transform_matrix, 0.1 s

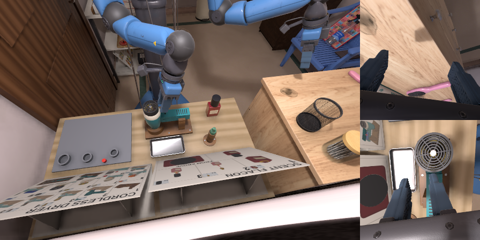R 496 32 989, 13 -29 -95, -98 -18 -8, 30. L 359 620 1045, 24 35 -90, -79 62 3, 94. Base. Camera 843 52 1461, -51 6 -86, 11 99 1
right matrix: 0.149 -0.980 0.129 0.496 -0.941 -0.180 -0.285 0.032 0.303 -0.079 -0.950 0.989; gripper: 0.030
left matrix: -0.567 -0.787 0.244 0.359 -0.706 0.617 0.349 0.620 -0.425 0.026 -0.905 1.045; gripper: 0.094
base: 0.000 0.000 0.000

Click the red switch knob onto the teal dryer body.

right matrix: 0.266 -0.932 0.246 0.516 -0.940 -0.307 -0.148 -0.017 0.213 -0.192 -0.958 0.999
left matrix: -0.567 -0.787 0.243 0.359 -0.705 0.616 0.350 0.620 -0.426 0.027 -0.905 1.045
